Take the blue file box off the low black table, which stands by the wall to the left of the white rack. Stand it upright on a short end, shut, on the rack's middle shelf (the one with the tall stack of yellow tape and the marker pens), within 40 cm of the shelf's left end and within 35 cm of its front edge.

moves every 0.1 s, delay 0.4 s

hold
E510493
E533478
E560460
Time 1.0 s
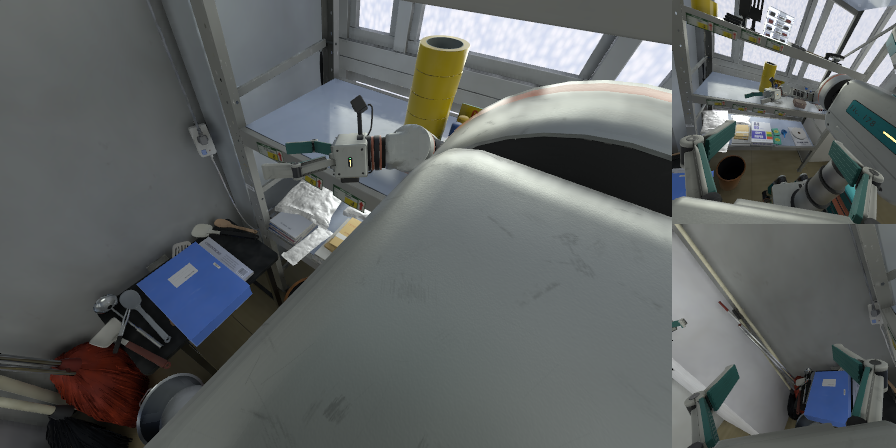C549 R466585366401512508511533594144e607588326 L399537276581530550556488418144e365577186 E448549

E575451
E566457
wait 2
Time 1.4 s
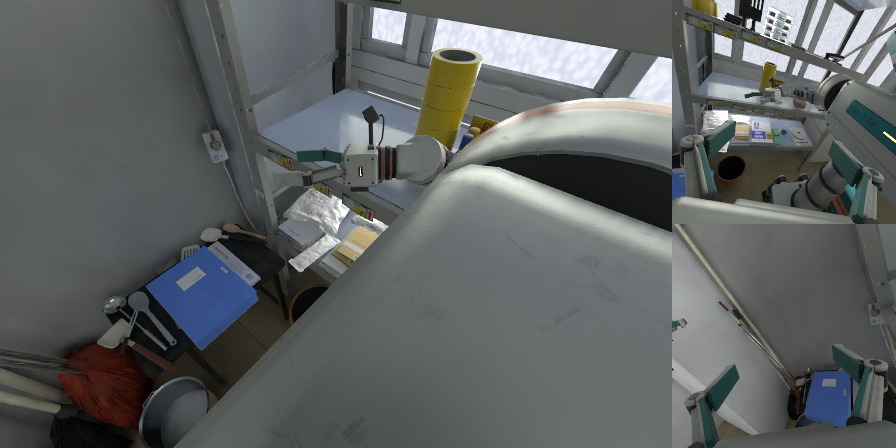C545 R481587367402512518521533592144e616590313 L404539285586530542547488412144e361578199 E454545

hold
hold
hold
hold
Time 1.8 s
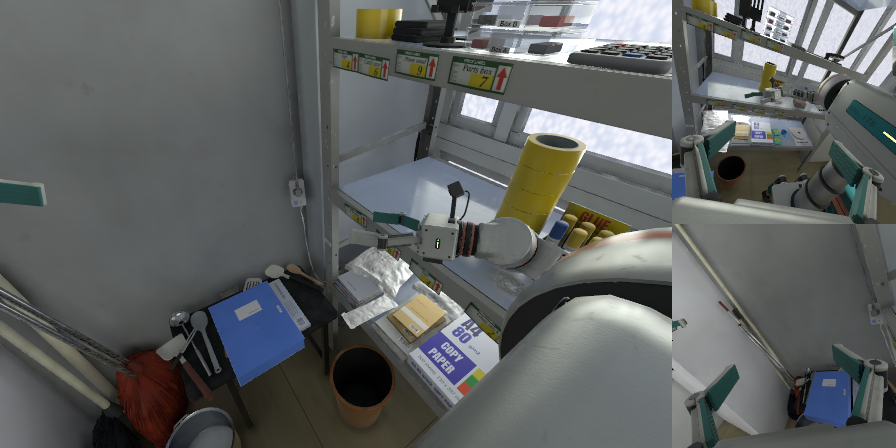C537 R512590366409512539541533585144e632593282 L419542303593530521526488404144e358581228 E467536

hold
R512500495497500500500 L502508505497497500500
R525500489493500500500 L504518511494494500500
R542499479490501501500 L506531519490489500500
R553496471488501501500 L508539524488486500500
R558492463488501503500e494505425 L508545527487484500500
